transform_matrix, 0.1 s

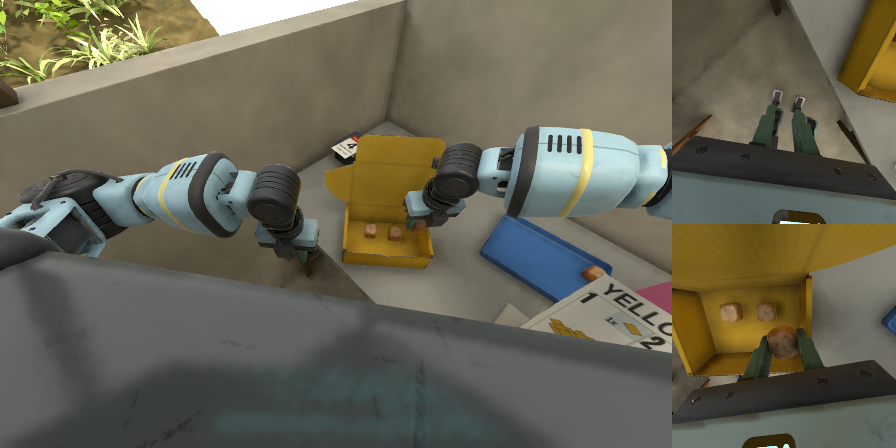R 481 -142 119, 16 3 -99, 24 -97 1, 35. L 342 139 123, 0 0 -100, 6 -100 0, 24. Base. Camera 131 11 589, 55 9 -83, 16 -99 0
right matrix: 0.958 0.238 0.157 0.481 0.237 -0.971 0.026 -0.142 0.159 0.012 -0.987 0.119; gripper: 0.035
left matrix: 0.998 0.062 0.002 0.342 0.062 -0.998 -0.003 0.139 0.002 0.003 -1.000 0.123; gripper: 0.024
base: 0.000 0.000 0.000

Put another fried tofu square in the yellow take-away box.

right matrix: 0.976 0.147 0.159 0.468 0.147 -0.989 0.016 -0.084 0.160 0.007 -0.987 0.117; gripper: 0.034
left matrix: 0.998 0.063 0.002 0.342 0.063 -0.998 -0.004 0.139 0.002 0.004 -1.000 0.123
